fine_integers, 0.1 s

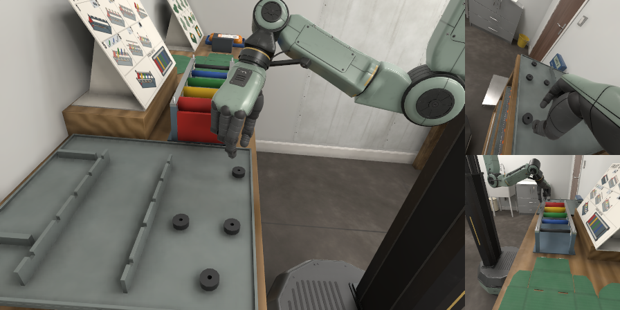R 448 -3 947, 0 0 -100, 51 86 0, 18, tips 20 30 148, 21 83 149, 8 53 88, -13 49 78. Base. Camera 485 516 1268, -4 -83 -55, -100 0 8
44764,-289,94720,-8252,-30287,-8,1848,1985,3001,14811,2051,8257,14912,801,5261,8813,-1345,4861,7842,0,0,0

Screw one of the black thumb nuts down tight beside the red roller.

44742,-309,92808,-8292,-30303,-74,1557,1981,3040,14795,1963,8314,14928,794,5266,8834,-1345,4864,7908,-5,3,0
